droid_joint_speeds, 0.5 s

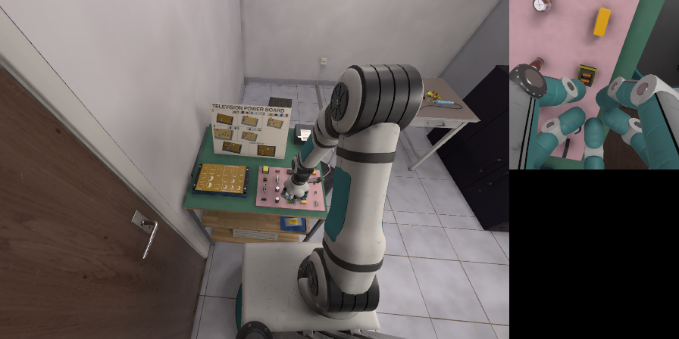R joints 0 30 133 -1 18 -135, 427 2 89, 0 -1 -100, -72 70 0, 22, tips 0 -25 144, 16 -5 143, 10 13 143, -10 13 143, -15 -5 143. Torso joints 761. Base. Camera 15 186 897, 58 -1 -82, -2 -100 0

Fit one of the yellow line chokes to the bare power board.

[-0.02, 0.06, -0.01, 0.01, -0.06, -0.06, 0.79, 0.000, -0.004, 0.006, 0.017, -0.005, 0.008, 0.011, 0.014, 0.009, -0.011, 0.014, 0.009, -0.018, -0.005, 0.008, 0.000, 0.000, 0.000, 0.000]
